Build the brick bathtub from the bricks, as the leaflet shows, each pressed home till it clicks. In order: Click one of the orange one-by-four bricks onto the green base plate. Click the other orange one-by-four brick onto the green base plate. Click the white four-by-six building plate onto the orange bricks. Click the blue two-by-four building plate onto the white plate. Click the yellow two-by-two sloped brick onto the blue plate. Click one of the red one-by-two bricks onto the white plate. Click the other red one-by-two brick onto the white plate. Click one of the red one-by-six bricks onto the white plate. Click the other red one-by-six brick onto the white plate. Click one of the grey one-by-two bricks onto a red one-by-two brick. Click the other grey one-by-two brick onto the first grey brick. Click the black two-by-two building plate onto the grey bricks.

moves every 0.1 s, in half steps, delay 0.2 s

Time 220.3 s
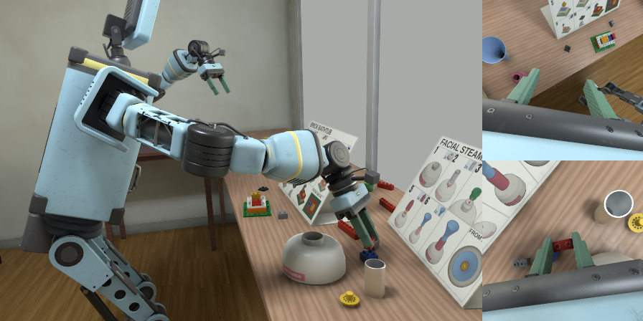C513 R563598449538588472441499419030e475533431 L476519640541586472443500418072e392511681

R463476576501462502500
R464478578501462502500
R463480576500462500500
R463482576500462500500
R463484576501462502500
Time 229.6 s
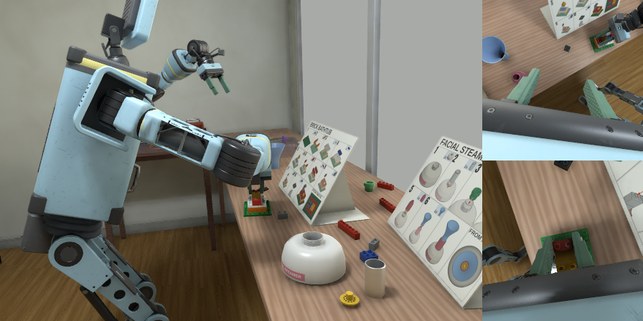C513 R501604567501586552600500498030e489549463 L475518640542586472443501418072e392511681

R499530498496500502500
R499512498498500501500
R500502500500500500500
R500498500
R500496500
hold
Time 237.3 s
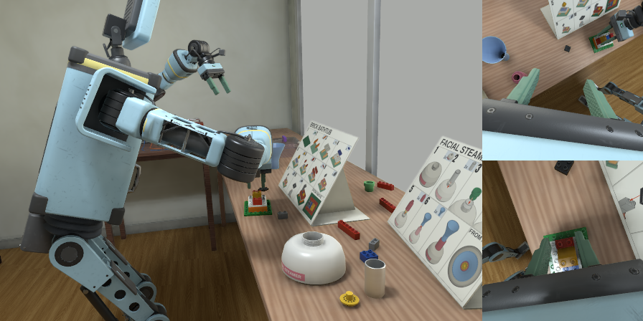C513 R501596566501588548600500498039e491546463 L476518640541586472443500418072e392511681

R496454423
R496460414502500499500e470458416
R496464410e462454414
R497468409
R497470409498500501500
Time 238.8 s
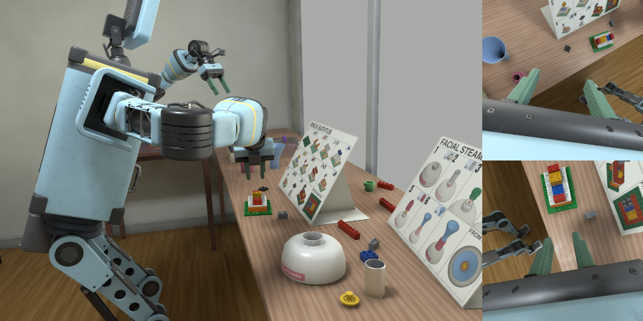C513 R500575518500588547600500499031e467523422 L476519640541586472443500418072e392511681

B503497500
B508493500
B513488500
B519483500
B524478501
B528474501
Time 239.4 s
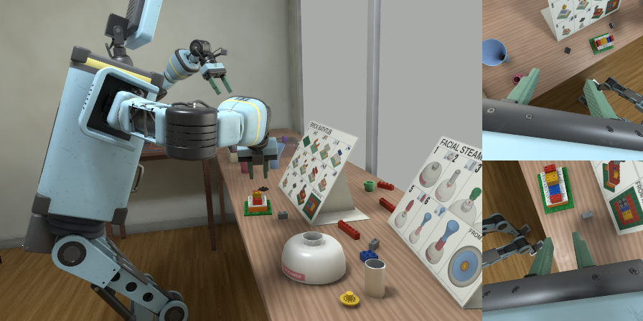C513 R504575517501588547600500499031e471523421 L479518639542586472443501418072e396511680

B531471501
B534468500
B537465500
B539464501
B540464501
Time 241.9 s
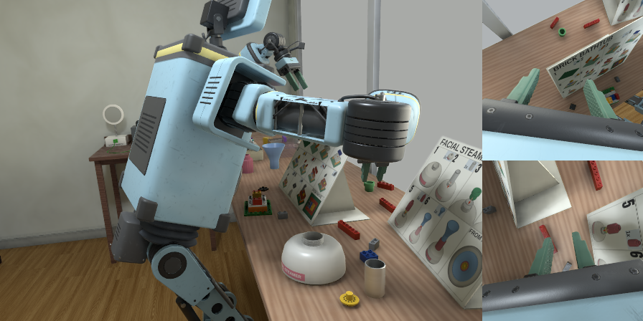C513 R579575494500588547600500500031e547523398 L554519616542586472444500417072e470511656

R532530553491498496500
R540538567490498494500
R543542574488498495500
R545544578487498496500
R548546579486498498500
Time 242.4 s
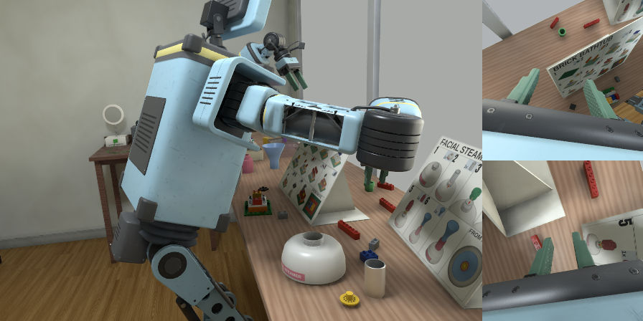C513 R587583507502591541600497501031e562533414 L554519616542587472444500417072e470511656

R550546578486496498500e548526604
R553550571487496500500e540520601
R555552562487496500500
R550554548488498502500
R544548536488498504500
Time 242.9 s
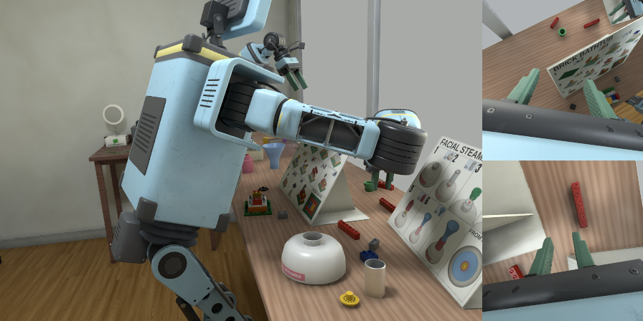C513 R599595526502596530600497505031e572540437 L554519616542587472444500417072e470511656

R532542522492498502500
R519530510496498500500
R510516502
R504504500
hold
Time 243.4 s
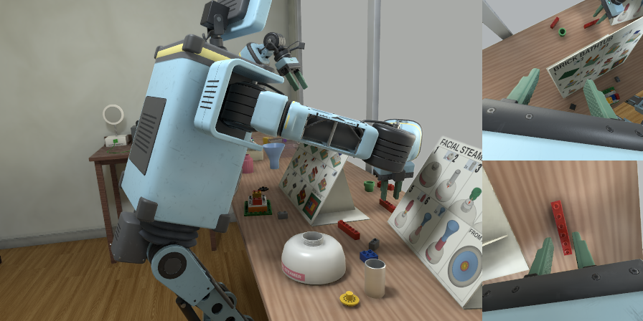C513 R609607535498598520600500508031e575544455 L554519616542587472444500417072e470511656

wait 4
R500498500
hold
hold
hold
R499506498
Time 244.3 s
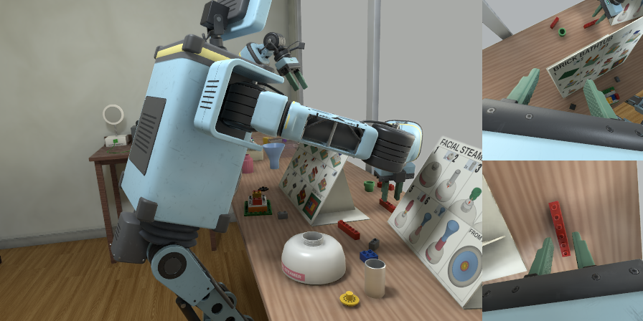C513 R610607535499598521600500508031e575544455 L554519616542586472444500417072e470511656

R497514499
R497520499501500502500
R497520499
R498518501
R500512500
R500506500
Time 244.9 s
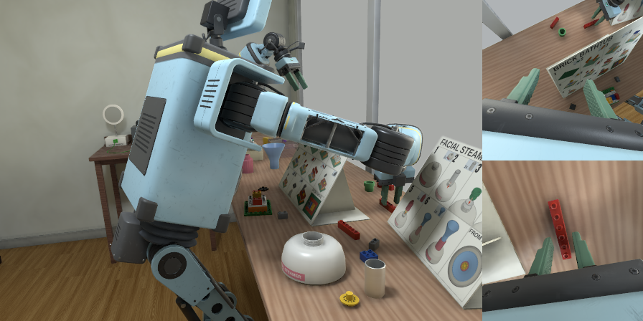C513 R609611535498598521600501507031e574546456 L554519616542586472444500417072e470511656

hold
hold
R500500500500498500469
hold
hold
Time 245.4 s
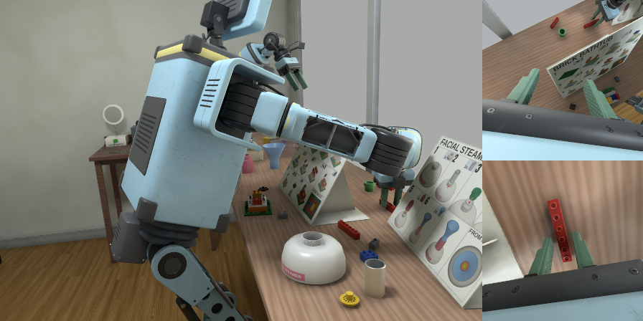C513 R609612535498598521600500508031e574546456 L554519616542586472444500417072e470511656

hold
R500496500
R499482503
R497464504
R493442504
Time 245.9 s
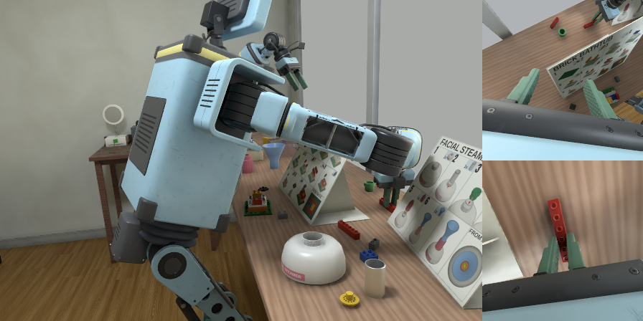C513 R609612535498598521600501508014e574546456 L554519616542586472444500417072e470511656

R488424504500502500500
R486408507498502501500
R481402508
R479396507
R476398506
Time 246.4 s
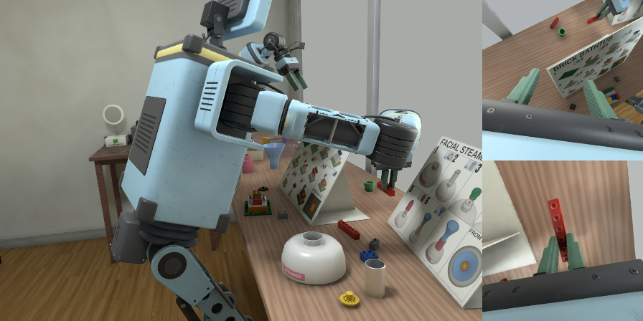C513 R607595536498598521600500507014e576539454 L554519616542586472444500417072e470511656

R471400506498502501500
R467402506
R462404509
R456406507e505452506
R447410507500502500500
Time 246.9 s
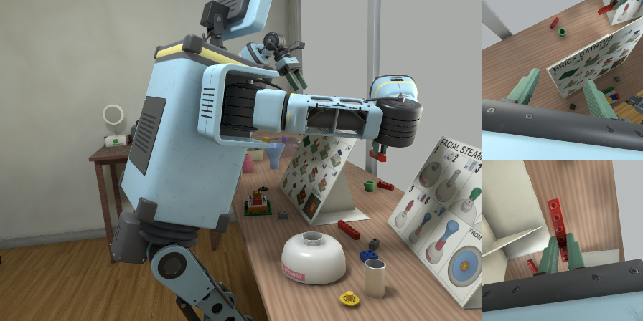C513 R600567537498598520600501507014e579528454 L554519616542586472444500417072e470511656

R441416508
R430428512
R419444513
R412474517
R408500519501502502500
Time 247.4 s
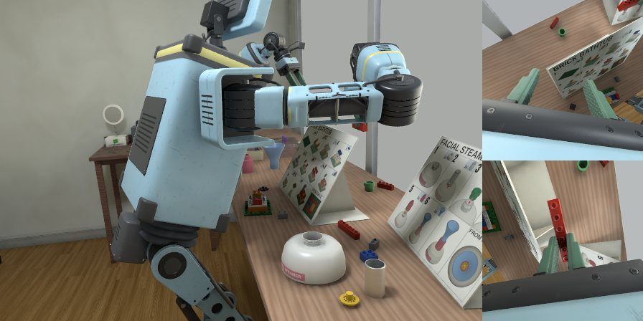C513 R584543540499598520600500506014e580516457 L554519616542586472444500417072e470511656

R411528520
R415550520
R420566519
R427572516
R432578513502502499500
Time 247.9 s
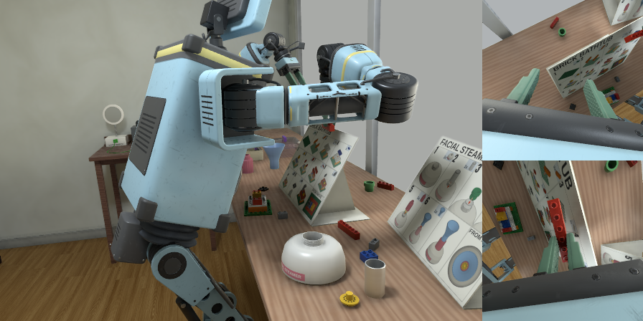C513 R558547545499598520600500505014e580519465 L554519616542587472444500417072e470511656

R435580514
R445574511
R453564509501500502500
R465550507e494524514
R476534506
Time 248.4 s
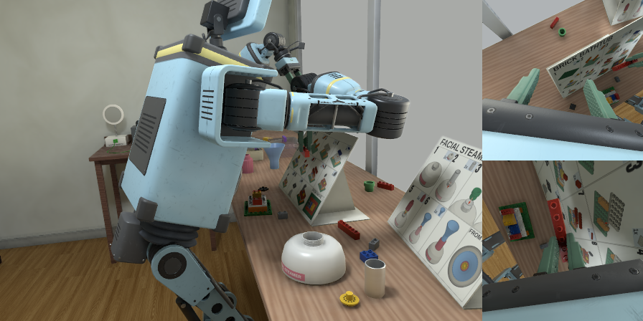C513 R542566548499598520600500504014e579529471 L554519616542586472444500417072e470511656

R490518503
hold
hold
hold
B497501500
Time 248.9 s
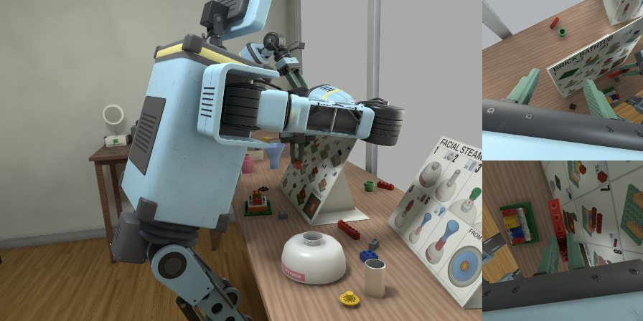C513 R536574549499598521600500504014e578533473 L554519616542586472444500417072e470511656

B488504500
R497498499 B475508500
B462512500
B452515500
B446518499
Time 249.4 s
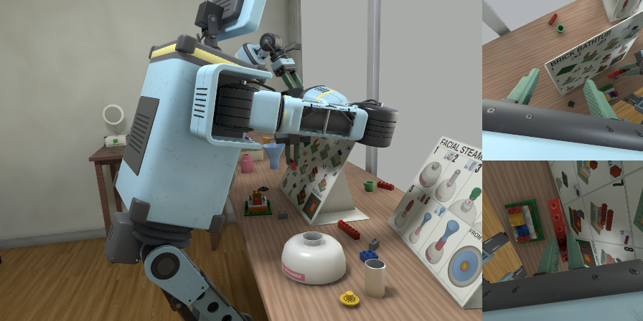C513 R527574548498598521600501504014e568533472 L545519615541587472444500417072e460511655

B442519499
B443519500
B445518500
B451516500
B460512500
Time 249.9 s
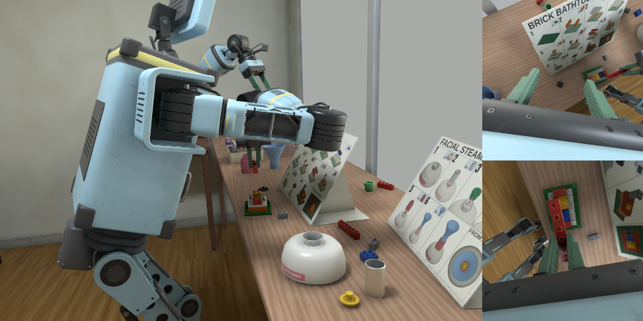C513 R497574544499598521600500503014e542533468 L515518611542586472444500417072e434511652

B470509500
B483505499
hold
hold
R523512509 L509522500501500502476 B500500500
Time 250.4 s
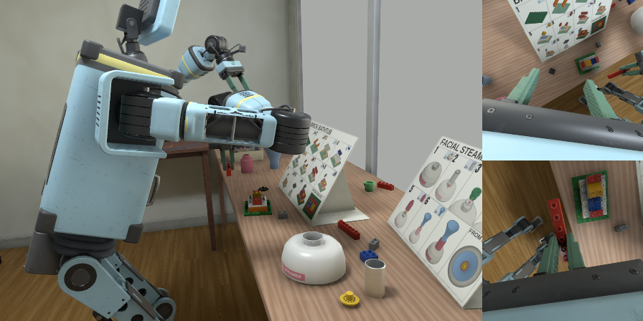C513 R479574541499598521600500503014e521533465 L497518608542586472443501418072e414511649

R537522515500502500500 L508542498501502502500
R551532523 L508562498501504502500
R569540529500504500500 L512578498502504504500
R583548533500504500500 L520594499502504504500
R581550534502504499500 L520596496504504503500
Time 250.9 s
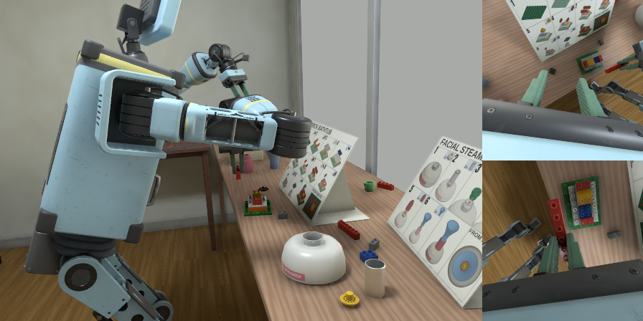C513 R489579545499598521600501502014e521535464 L499529607540587472442500419048e414514649

R568550530 L516598496504504503500
R552548522499502498500 L516598496502504504500
R532542513499502498500 L519598497503504505500
R514532506 L519598497505506504500e511532492
R504518503 L519600497504506503500e511532490
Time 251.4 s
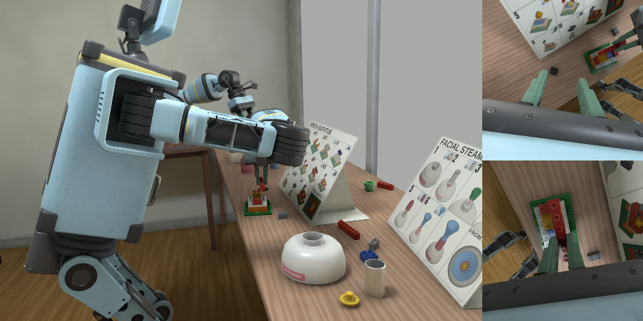C513 R507594553500598520600501499014e519541466 L505558606535590472438500421048e415528647

L519598497502504504500
L518598495502504504500
L517600498504504503500
L517596498504504503500
L516594496504504503500
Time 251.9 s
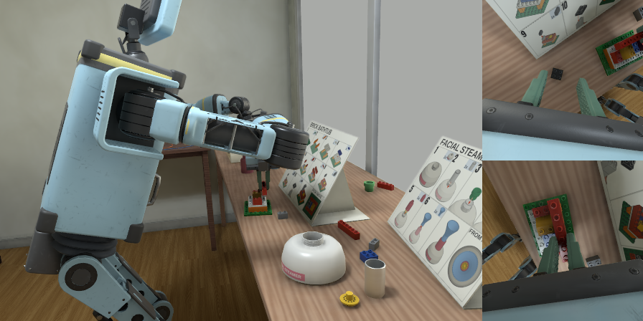C513 R508596554500598520600500499014e519542466 L509583605531591473435499424048e418536644

L513586495504504503500
L510572497
L507552501501502502500
L503534501
L502516499
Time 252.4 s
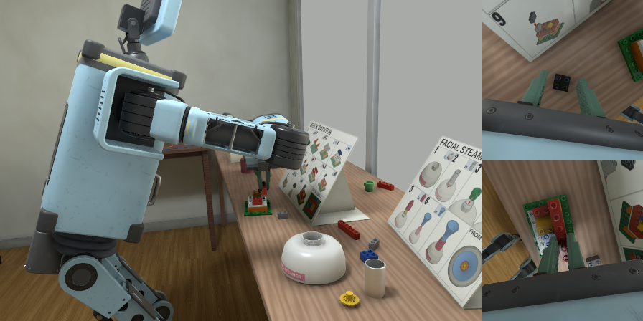C513 R508596554500598520600500499014e519542466 L513606604528593474432500427048e423545639

hold
hold
R501504497
R500508496
R498516496
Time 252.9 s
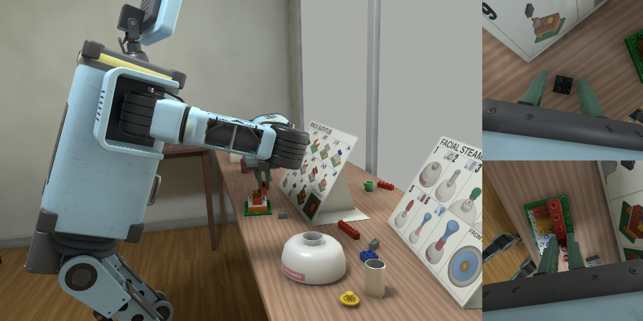C513 R508596554500598520600500499014e519542466 L513609604527593474432500427048e424547638

R499522498 L500500500
R500524500
R500522500
R498516501
R498508501
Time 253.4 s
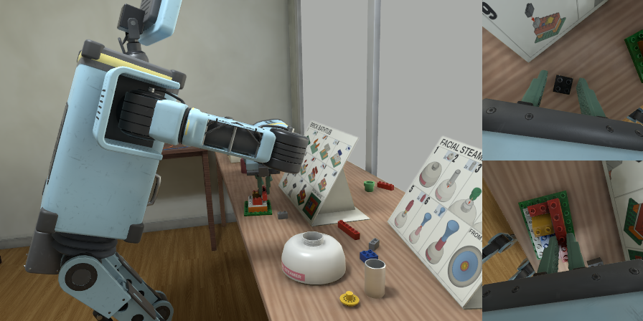C513 R508601553500598520600500499014e518544465 L513609604527593474432500427048e424547638

hold
hold
R497504499
R497508499
R499510498
R500514500
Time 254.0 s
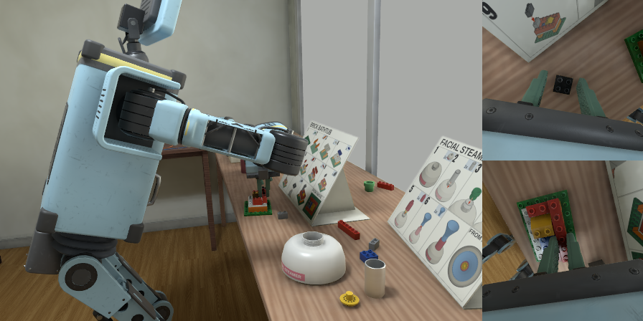C513 R507603553500598520600500499014e517545465 L513609604527593474432500427048e424547638

R502520499
R501522497
R501524497
R501530497496500500500
hold
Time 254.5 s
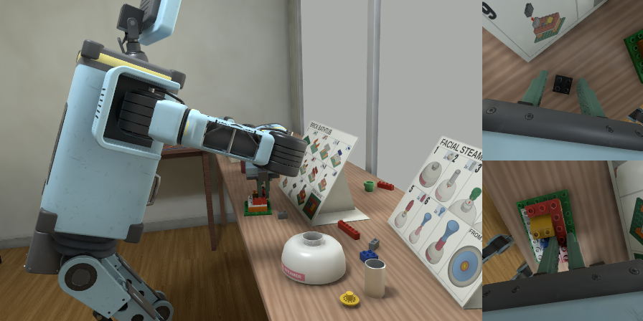C513 R507604553500598521600500499014e517546465 L513609604527593474432500427048e424547637

hold
R501516497
R499502498496500500510
R499500498497500499509
R500500500
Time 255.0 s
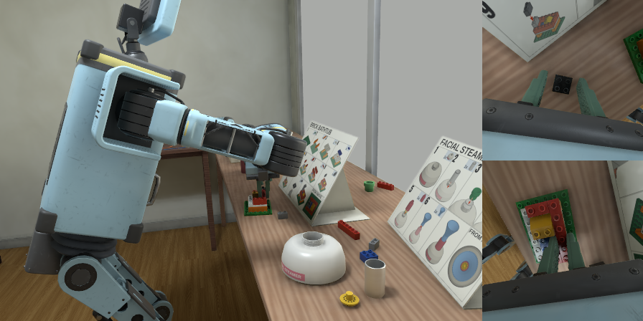C513 R507604553500598521600500499014e517546465 L513609604527593474432499427048e424548637

hold
R500496500498500501500
R502484499
R504470495
R511462478503498501500
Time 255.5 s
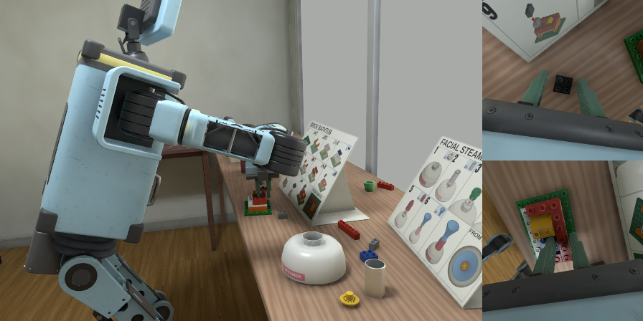C513 R507604553500598520600500499023e517546466 L513609604527593474432500427048e424547638

R521464458504496500508
R534472435504494500500e510476425
R546478420505492502500e505476407
R554484413507492501500e496482398
R556492409507492501500e487486398
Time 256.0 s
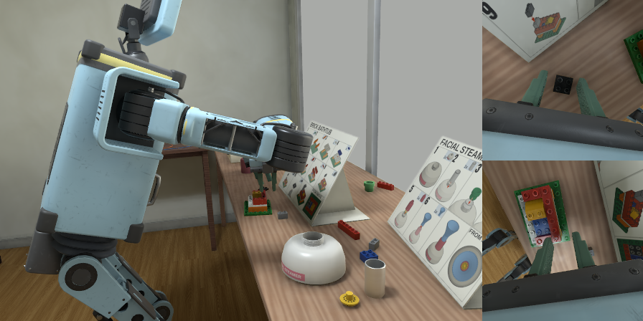C513 R513595542499597523600500502031e520539450 L513609604527593474432500427048e424547638

R557498411505490502500e482486406
R563502413505490502500
R566508416507492501500
R569512421507492501500
R574516425504490500500
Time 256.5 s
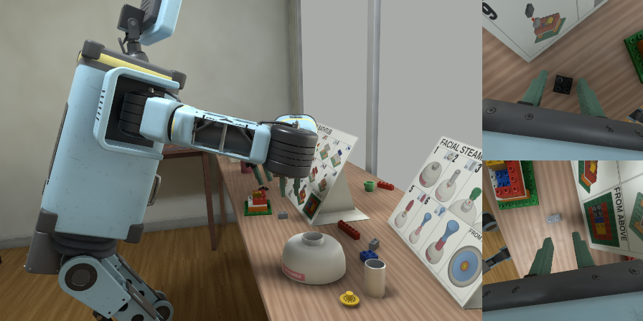C513 R528593520496596528599501510031e516536429 L513609604527593474432500427048e424547638

R579520431504490500500
R584526440504490500500
R586532448504492500500
R577534462504492500500
R567534472504492500500
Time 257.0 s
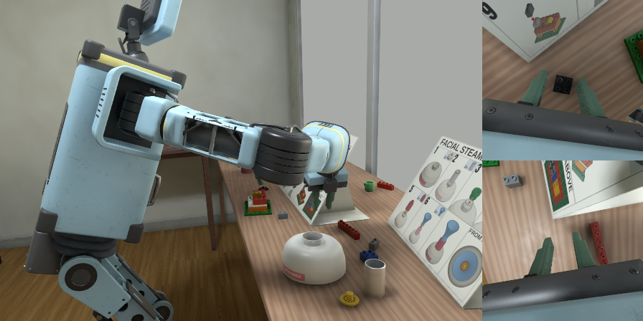C513 R549598501493594533598501518031e511536418 L513609604527593474432500427048e424547638

R549530481
R529524491502498499500
R514514497
hold
hold
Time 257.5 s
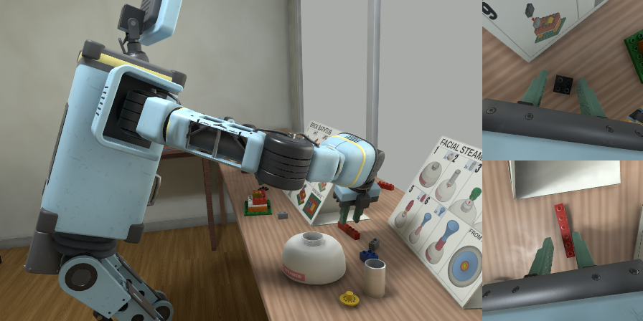C513 R565607494491593537597500524031e513540424 L513609604527593474432500427048e424547638

hold
R500506500500498500500
R501512502500496500500
R499518503
R499520503500498500500
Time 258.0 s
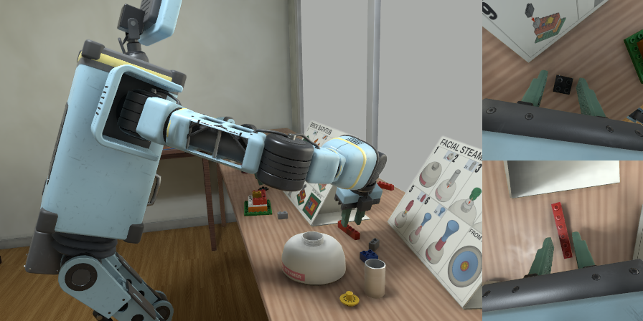C513 R565608494491593537597500525031e513540424 L513609604527593474432500427048e424547638

R501516502
R500510500
R500506500
hold
hold
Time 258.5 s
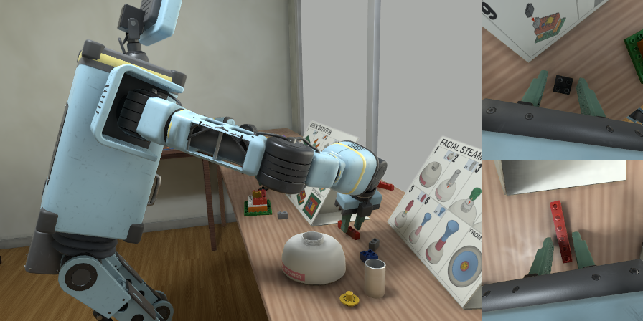C513 R565612494490593536597500526031e513542426 L513609604527593474432500427048e424547638

R500500500500500500469
hold
hold
hold
R499498498
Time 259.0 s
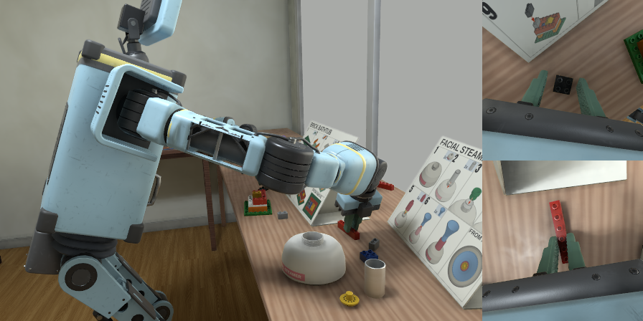C513 R565612494490593536597500526014e513542426 L513609604527593474432500427048e424547638

R493482495
R486462491
R473442487501502502500e493466461
R455432487500506504500
R436440495501508506500
R423454509501506506500
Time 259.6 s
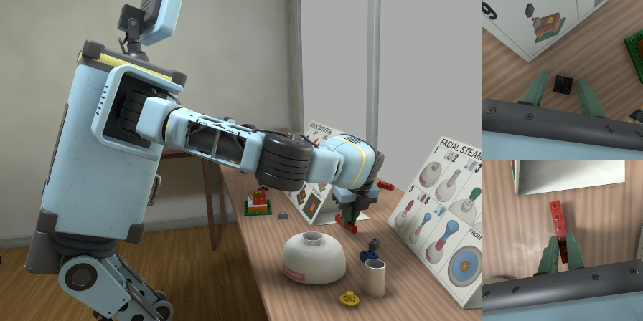C513 R562604493490593537597500525014e512538420 L513609604527593474432500427048e424547638

R415470531501506506500
R412482551501508506500
R415488567500508504500
R422486575502508504500
R428486583501508502500
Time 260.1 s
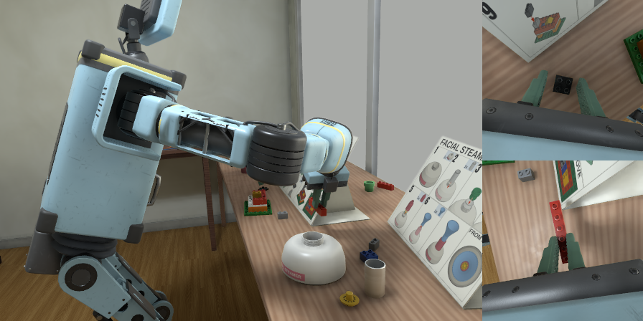C513 R538593499489592538598505517014e508534412 L513609604527593474432500427048e424547638

R434488584501508502500e526506550
R435490586500508500500
R435492586500508500500
R435496586499510498500
R436498585500510496500
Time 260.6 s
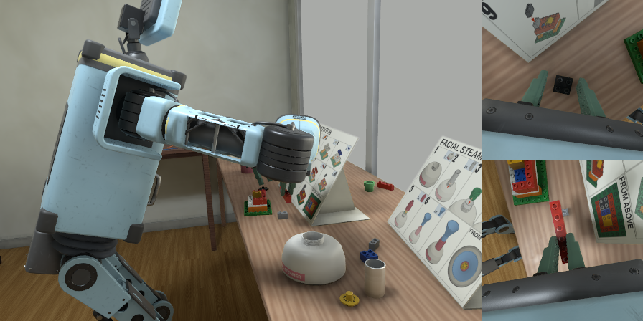C513 R521590520490592539599506511014e514536422 L513609604527593474432500427048e424547638

R435504584500508496500
R434510582500508496500e513518593
R442518571498508496500
R454522558498506496500
R469524541498504496500
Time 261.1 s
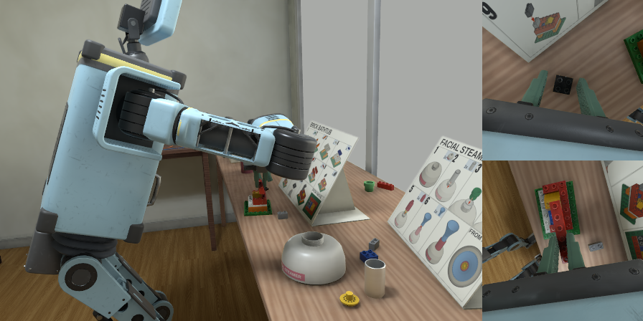C513 R501591545497592538600502502014e519542451 L513609604527593474432500427048e424548638

R482522525
R492514511
hold
R500500500
hold
